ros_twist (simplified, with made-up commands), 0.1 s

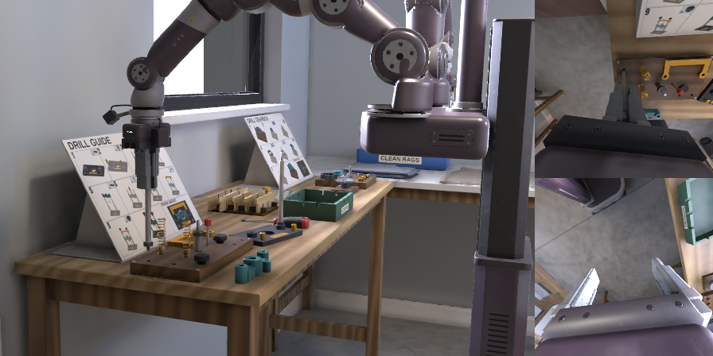R 51 -461 306, 0 0 -100, 96 -27 0, 94. L 553 275 188, 0 1 -100, -23 -97 -1, 11. Base. Camera -136 1480 407, 33 -93 -15, -94 -34 2

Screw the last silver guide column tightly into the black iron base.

right_twist: {linear: {x: 0.000, y: 0.000, z: 0.000}, angular: {x: 0.00, y: 0.00, z: 0.00}}
right_gripper: {position: 0.094}
left_twist: {linear: {x: -0.001, y: 0.001, z: 0.100}, angular: {x: 0.00, y: 0.00, z: 0.00}}
left_gripper: {position: 0.000}
cmd_vel: {linear: {x: 0.000, y: 0.000}, angular: {z: 0.00}}
